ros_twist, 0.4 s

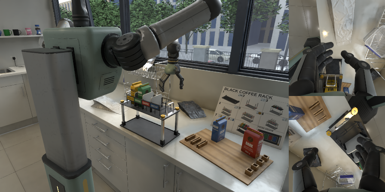R 496 -196 333, 0 1 -100, -73 69 1, 103, tips 0 -62 145, 23 60 147, 0 59 147, -23 60 147. L 572 412 314, 0 1 -100, 98 -20 -1, 21, tips 0 20 145, 23 -18 146, 0 -18 147, -23 -18 147. Base. Camera -452 -660 661, 77 54 -34, 57 -82 -2

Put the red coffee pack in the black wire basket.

right_twist: {linear: {x: 0.032, y: -0.225, z: -0.066}, angular: {x: 0.00, y: 0.01, z: -0.64}}
right_gripper: {position: 0.104}
right_thumb: {thumb_x: 0.000, thumb_y: 0.000, thumb_z: 0.000}
right_index: {index_x: 0.000, index_y: 0.000, index_z: 0.000}
right_middle: {middle_x: 0.000, middle_y: 0.000, middle_z: 0.000}
right_ring: {ring_x: 0.000, ring_y: 0.000, ring_z: 0.000}
left_twist: {linear: {x: 0.000, y: -0.001, z: 0.000}, angular: {x: 0.00, y: 0.00, z: 0.00}}
left_gripper: {position: 0.021}
left_thumb: {thumb_x: 0.000, thumb_y: 0.000, thumb_z: 0.000}
left_index: {index_x: 0.000, index_y: 0.000, index_z: 0.000}
left_middle: {middle_x: 0.000, middle_y: 0.000, middle_z: 0.000}
left_ring: {ring_x: 0.000, ring_y: 0.000, ring_z: 0.000}
cmd_vel: {linear: {x: 0.000, y: 0.000}, angular: {z: 0.000}}
